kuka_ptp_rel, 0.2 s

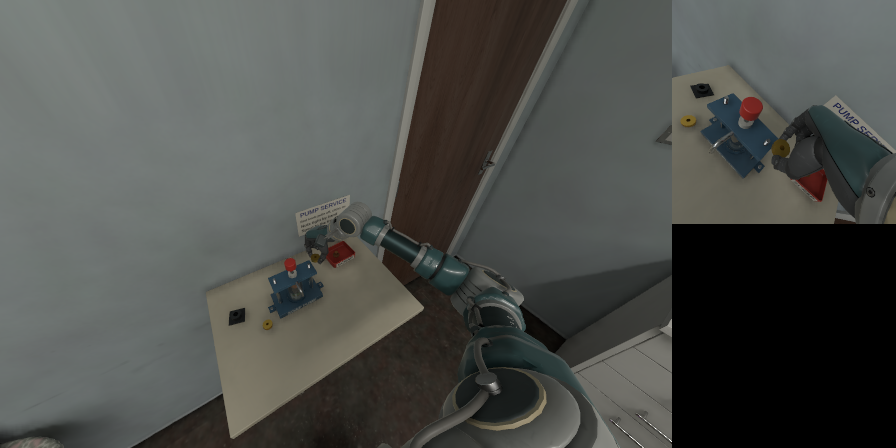R joints 31 51 -31 99 62 -62 9, 570 -220 1073, -2 15 -99, 94 35 3, 13, tips 15 27 124, 16 65 126, 7 45 63, -10 41 57, -21 40 52. Torso joints 890. Base. Camera 127 -47 1619, 66 -37 -66, -49 -87 0

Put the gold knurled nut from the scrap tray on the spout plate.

PTP_REL {A1 1.07, A2 -1.71, A3 -0.93, A4 0.55, A5 -1.99, A6 -1.05, A7 1.95}
GRIP(0.0)
SET_ring({ring_x 0.4, ring_y 1.7, ring_z -0.7})
